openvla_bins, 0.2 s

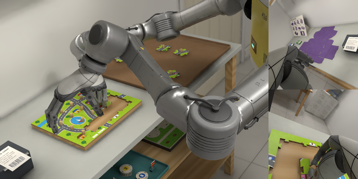R -126 51 1727, 9 86 50, 39 43 -82, 0, tips 18 39 122, 19 63 124, 7 47 74, -11 45 65. L -151 72 1170, 10 85 52, 93 -27 25, 104, tips 9 10 133, 25 -112 135, 6 -113 135, -11 -113 131. Base. Camera 1764, -10 -85 -52

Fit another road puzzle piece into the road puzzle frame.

128 129 128 125 131 127 0 128 128 128 128 128 128 128 128 128 128 128 128 128 128 128 128 128 128 255 128 128 128 128 128 128 128 128 128 128 128 128 128 128 128
